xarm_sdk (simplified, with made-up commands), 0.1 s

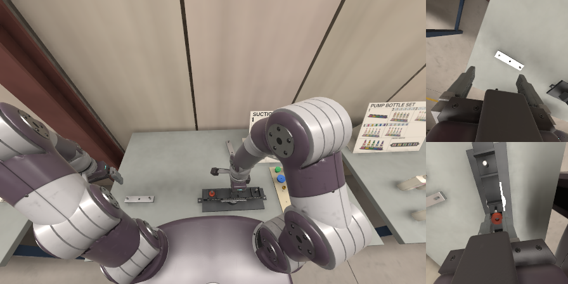R 274 -108 140, 0 0 -100, -100 0 0, 24. L 296 413 189, 0 -1 -100, 29 -96 1, 94. Base. Camera 17 -2 785, 63 -3 -78, -5 -100 0
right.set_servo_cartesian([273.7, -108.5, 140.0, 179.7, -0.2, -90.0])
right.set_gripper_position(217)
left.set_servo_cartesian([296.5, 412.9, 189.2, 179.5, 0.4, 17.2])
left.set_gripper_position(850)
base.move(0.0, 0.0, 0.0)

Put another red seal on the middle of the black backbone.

right.set_servo_cartesian([274.3, -109.6, 136.5, 179.7, -0.2, -90.5])
right.set_gripper_position(128)
left.set_servo_cartesian([296.6, 412.9, 189.2, 179.6, 0.4, 17.2])
